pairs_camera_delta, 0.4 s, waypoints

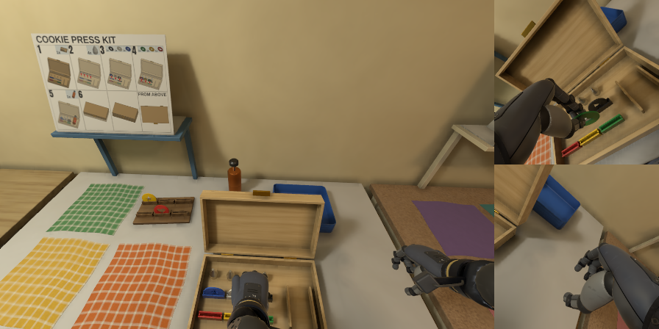R 379 275 517, 0 79 61, 3 -61 79, 27, tips 15 18 124, 15 76 125, 6 44 75, -10 40 66, -22 39 59. L 19 322 497, -5 73 69, -11 68 -73, 0, tips 15 -38 124, 23 -51 126, 6 -51 125, -10 -43 56, -22 -42 51. Base. Head 1 38. Camera 688, 0 -79 -62

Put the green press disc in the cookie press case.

R: position x=+0 y=+1 z=+0 rotation rx=+0.0 ry=+0.2 rz=-0.2 grip=-1 thumb thumb_x=+0 thumb_y=+0 thumb_z=+0 index index_x=+0 index_y=-2 index_z=+0 middle middle_x=+1 middle_y=+0 middle_z=+1 ring ring_x=+0 ring_y=+0 ring_z=+0 little little_x=+0 little_y=+0 little_z=+0 | L: position x=+18 y=+29 z=+16 rotation rx=+0.3 ry=+0.1 rz=+0.0 thumb thumb_x=+2 thumb_y=-17 thumb_z=-7 index index_x=-2 index_y=+10 index_z=-4 middle middle_x=-1 middle_y=+8 middle_z=-4 ring ring_x=+0 ring_y=+0 ring_z=+0 little little_x=+0 little_y=+0 little_z=+0 | base forward=-1 left=+0 turn_left=+0.0
